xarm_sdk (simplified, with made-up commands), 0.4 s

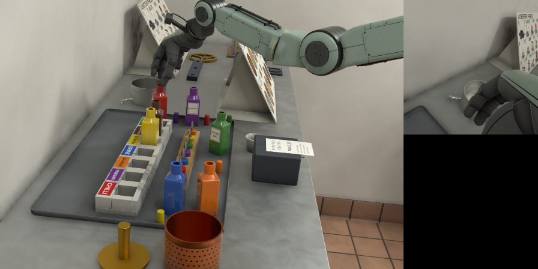R 803 -482 145, 32 13 -94, 40 -92 0, 57, tips 19 18 149, 31 94 150, 8 94 150, -14 48 80. Base. Camera 567 944 594, 7 -91 -40, -99 -10 6
arm.set_servo_cartesian([803.4, -481.6, 145.4, 179.8, -20.1, 23.4])
arm.set_gripper_position(420)
arm.move_thumb(19.1, 18.2, 148.6)
arm.move_index(31.0, 94.4, 149.8)
arm.move_middle(8.1, 94.2, 149.8)
arm.move_ring(-13.5, 48.3, 79.7)
base.move(0.0, 0.0, 0.0)

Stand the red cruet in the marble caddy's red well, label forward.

arm.set_servo_cartesian([803.4, -480.8, 92.7, 179.9, -20.0, 23.4])
arm.set_gripper_position(315)
arm.move_thumb(19.2, 25.5, 148.6)
arm.move_index(31.0, 86.2, 149.8)
arm.move_middle(8.1, 85.4, 149.8)
arm.move_ring(-13.5, 48.2, 79.1)
base.move(-0.1, 0.0, 0.0)
